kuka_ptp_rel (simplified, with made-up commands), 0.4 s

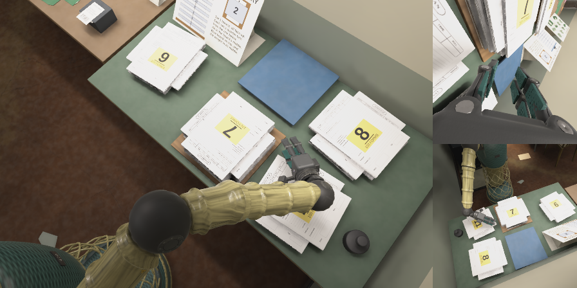R joints 124 2 -26 81 -89 69 144, 956 -303 164, 48 69 -54, 32 44 84, 37. Torso joints 620. Base. Camera 568 -405 1160, 22 28 -93, 67 -74 -7

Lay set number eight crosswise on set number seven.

PTP_REL {A1 0.64, A2 -1.65, A3 0.04, A4 1.95, A5 9.58, A6 -11.48, A7 3.98}
GRIP(28.4)
